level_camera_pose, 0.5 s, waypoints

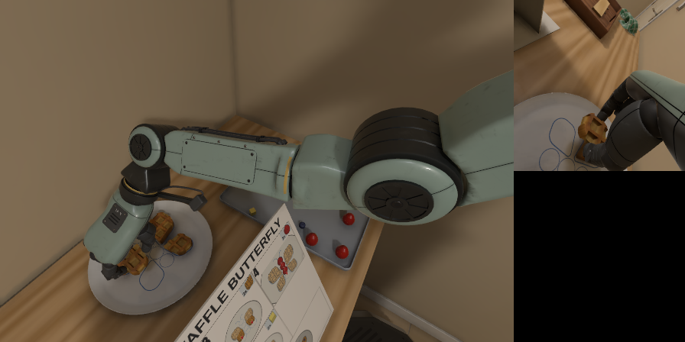R -244 511 221, -14 98 10, -59 0 -81, 23, tips 20 28 148, 20 86 149, 8 53 78, -13 51 69. Base. Camera 593, 1 74 67, 100 -2 0
R439628305486598510441500419023t500500500i500500500m500500500r500500500 B500500500

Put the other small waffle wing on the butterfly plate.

R439632305485598509448500414008t500504500i500496499
